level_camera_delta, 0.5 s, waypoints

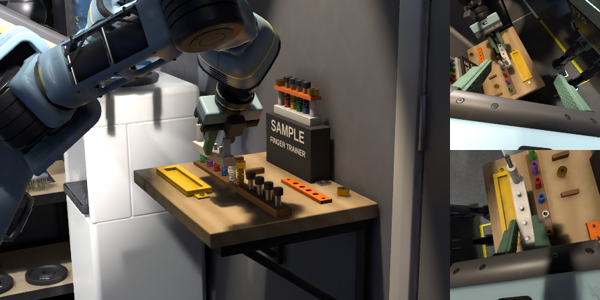R -24 356 1380, -25 81 54, 91 1 40, 25. L -172 184 1582, 14 61 -78, -91 38 14, 110. Camera 443, -1 25 97, 100 2 0

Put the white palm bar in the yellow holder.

R441517533500500500475 L500500500
